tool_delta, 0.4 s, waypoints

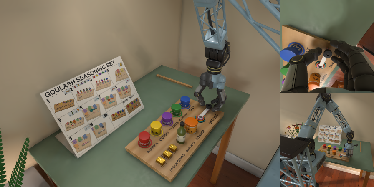R 311 628 784, 1 100 -3, 92 -2 -38, 40, tips 0 -29 175, 30 17 176, 0 34 178, -30 26 178. Camera 686, -3 58 82, 100 5 0

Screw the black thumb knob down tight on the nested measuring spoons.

R500499499500500489499t500499500i500510502m500498500r500502500
